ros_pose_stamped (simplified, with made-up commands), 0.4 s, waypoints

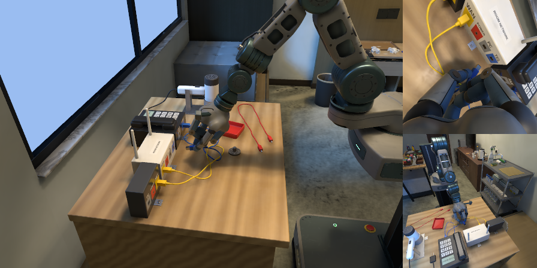R 661 100 65, 48 8 -87, 18 -98 1, 9, tips 0 -6 160, -16 0 127, 0 22 160, 23 0 96. Camera 493 912 638, 16 -83 -54, -99 -17 -3
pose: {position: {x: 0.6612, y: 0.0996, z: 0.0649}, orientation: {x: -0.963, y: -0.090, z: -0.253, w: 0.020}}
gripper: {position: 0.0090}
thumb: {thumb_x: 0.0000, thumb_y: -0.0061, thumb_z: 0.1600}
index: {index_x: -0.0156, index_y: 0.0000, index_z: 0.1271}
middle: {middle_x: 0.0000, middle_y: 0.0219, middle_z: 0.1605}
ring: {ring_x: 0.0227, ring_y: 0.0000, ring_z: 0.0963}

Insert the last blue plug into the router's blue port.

pose: {position: {x: 0.6869, y: 0.0942, z: 0.0541}, orientation: {x: -0.967, y: 0.001, z: -0.254, w: -0.005}}
gripper: {position: 0.0000}
thumb: {thumb_x: 0.0000, thumb_y: 0.0093, thumb_z: 0.1516}
index: {index_x: -0.0192, index_y: 0.0000, index_z: 0.1232}
middle: {middle_x: 0.0000, middle_y: -0.0001, middle_z: 0.1500}
ring: {ring_x: 0.0235, ring_y: 0.0000, ring_z: 0.0980}
